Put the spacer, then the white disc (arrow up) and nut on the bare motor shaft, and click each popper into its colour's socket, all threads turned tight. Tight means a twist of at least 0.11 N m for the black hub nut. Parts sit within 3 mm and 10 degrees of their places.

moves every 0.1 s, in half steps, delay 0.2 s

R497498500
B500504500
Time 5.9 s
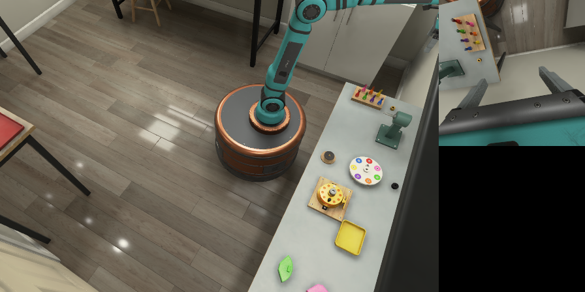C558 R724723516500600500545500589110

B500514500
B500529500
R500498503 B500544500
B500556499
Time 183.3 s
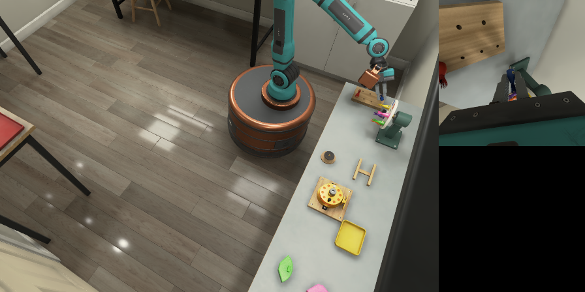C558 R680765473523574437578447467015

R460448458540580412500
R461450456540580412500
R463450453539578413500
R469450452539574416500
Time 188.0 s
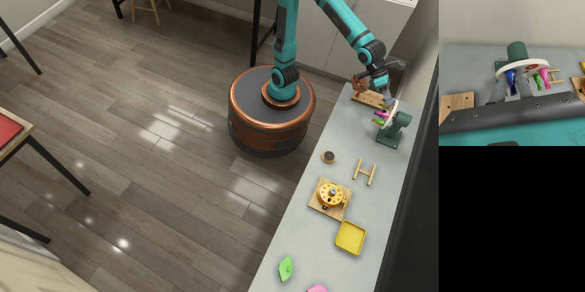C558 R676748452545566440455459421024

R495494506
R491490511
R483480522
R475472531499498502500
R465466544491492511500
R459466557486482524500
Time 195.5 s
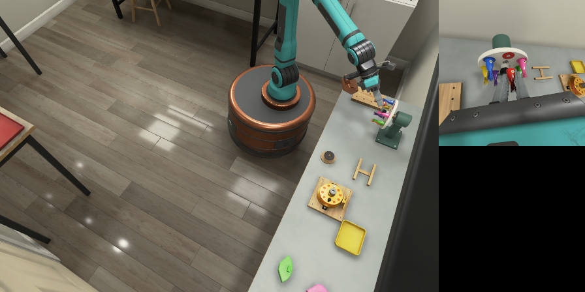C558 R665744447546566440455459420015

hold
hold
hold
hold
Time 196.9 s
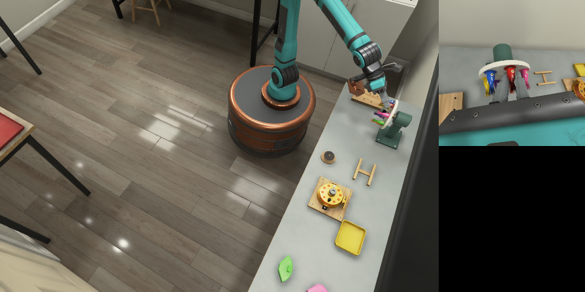C558 R670744445547565440455459420015

hold
R517498491
R527498486
R530498485
hold
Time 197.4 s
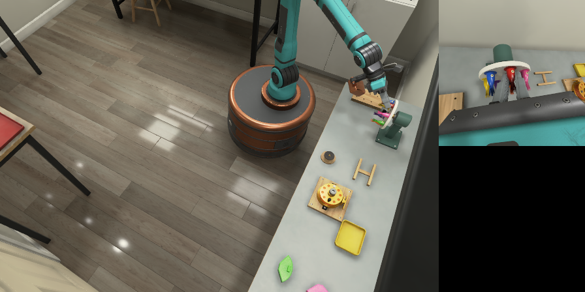C558 R670744445546565440455459420015

hold
R522498489
hold
hold
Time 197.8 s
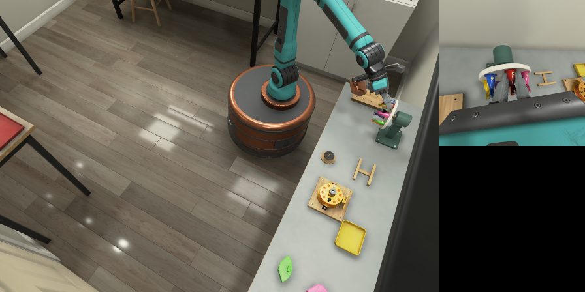C558 R671744444546566441455459420015

R511498496
R502498501498498496510
R499498502498498496509
hold
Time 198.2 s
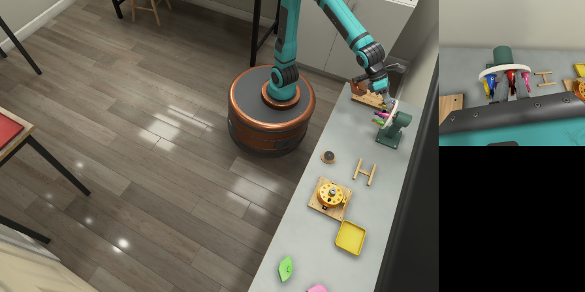C558 R672743444546566440455459420021

hold
hold
hold
hold
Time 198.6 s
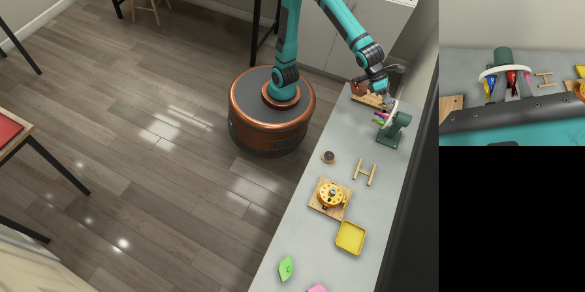C558 R672744444547565441455460420024

hold
R496496505
hold
hold
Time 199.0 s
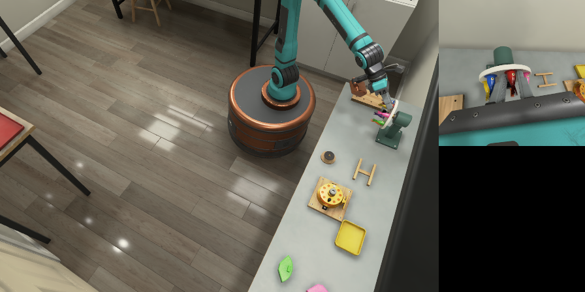C558 R672744444547565441455460420024

hold
hold
R493494505
R490490510
R482482519
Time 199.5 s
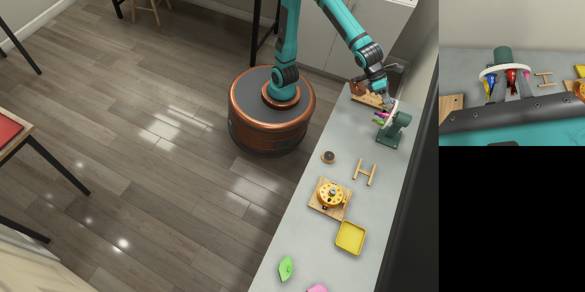C558 R671743444547565441455460420024

R474472526
R463462534
R449452541
R438444545
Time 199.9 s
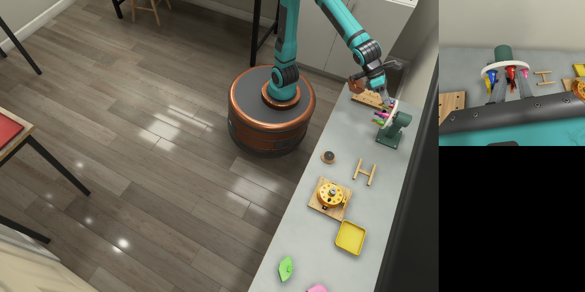C558 R667739448547565441455460420024

R430440546
R431440542
R436444539500500500536
R451456530
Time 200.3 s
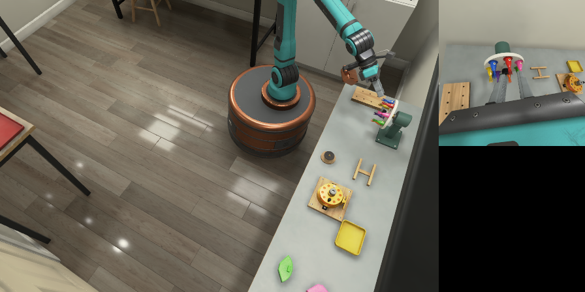C558 R657731455548565441455459420024

R464468523
R477482513
hold
hold
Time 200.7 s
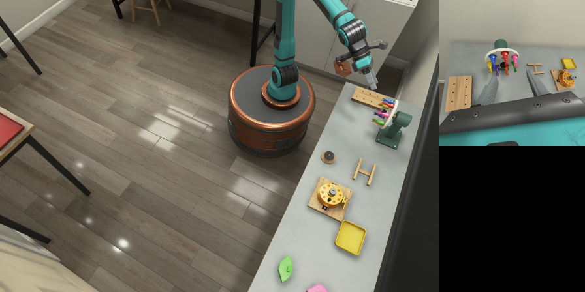C558 R652726458548565441455460420060

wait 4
R500500500
hold
hold
hold
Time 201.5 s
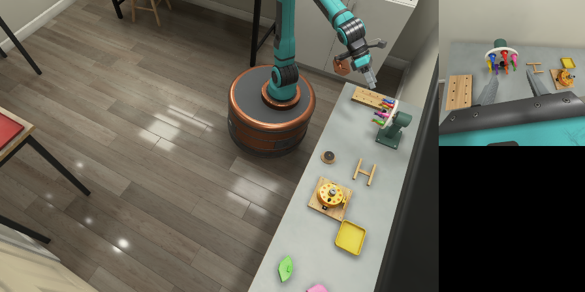C558 R651726458547565441455460420060

hold
hold
hold
hold
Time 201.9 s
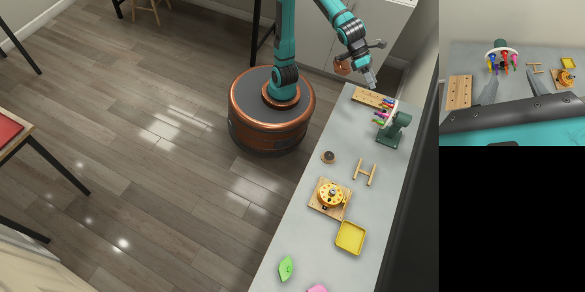C558 R651726458547565441455460420060

hold
hold
hold
hold
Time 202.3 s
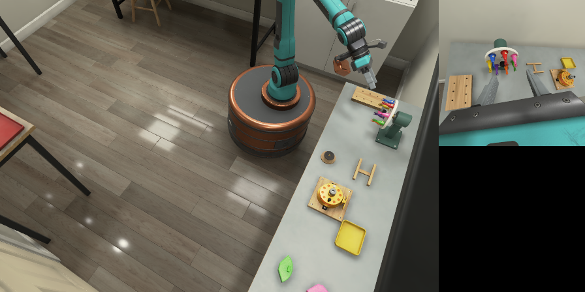C558 R651726458547565441455460420060

done
